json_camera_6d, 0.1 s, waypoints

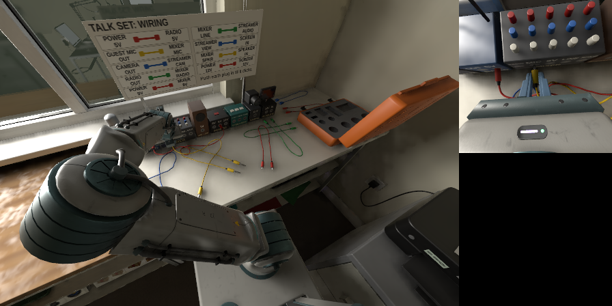R -268 -50 705, -20 22 95, 91 -31 27, 12. Base. Camera 547, 0 -66 -75
{"arm": {"position": [-0.268, -0.050, 0.705], "rotation": [-0.353, -0.925, 0.141, 0.914, -0.308, 0.266], "gripper": 0.012}, "base": [0.000, 0.000, 0.000]}

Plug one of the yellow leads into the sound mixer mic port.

{"arm": {"position": [-0.274, -0.057, 0.713], "rotation": [-0.360, -0.923, 0.133, 0.911, -0.318, 0.263], "gripper": 0.000}, "base": [0.000, 0.000, 0.001]}
